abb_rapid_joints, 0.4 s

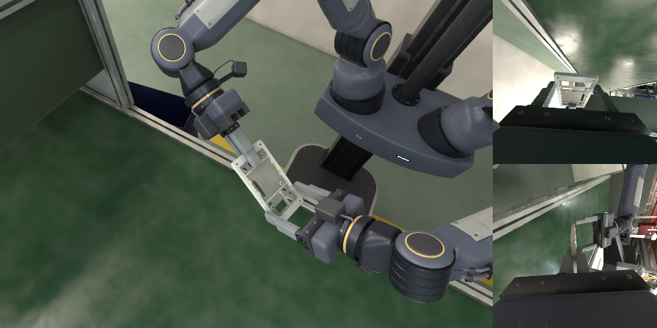R joints 28 33 2 74 42 82 -23, 544 -281 1062, 23 85 -47, 13 46 88, 6. L joints -6 74 49 46 -8 66 -77, 569 -189 1025, -22 -82 -53, 96 -26 0, 75. Torso joints 508. Camera 810 -210 1503, -49 -15 -86, -47 88 12
T_ROB_R: MoveAbsJ [27.9,32.6,2.4,74.1,41.5,81.6,-23.0], vmax, fine, tool0;
T_ROB_R: g_MoveTo 6.4;
T_ROB_L: MoveAbsJ [-5.6,74.3,48.8,45.6,-8.1,66.4,-77.3], vmax, fine, tool0;
T_ROB_L: g_MoveTo 74.9;
Set_torso [508.3];

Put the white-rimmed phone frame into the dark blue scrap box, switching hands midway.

T_ROB_R: MoveAbsJ [28.0,32.6,2.5,74.1,41.7,81.9,-23.0], vmax, fine, tool0;
T_ROB_R: g_MoveTo 0.6;
T_ROB_L: MoveAbsJ [-5.8,74.4,48.8,45.4,-8.1,66.5,-77.2], vmax, fine, tool0;
T_ROB_L: g_MoveTo 88.9;
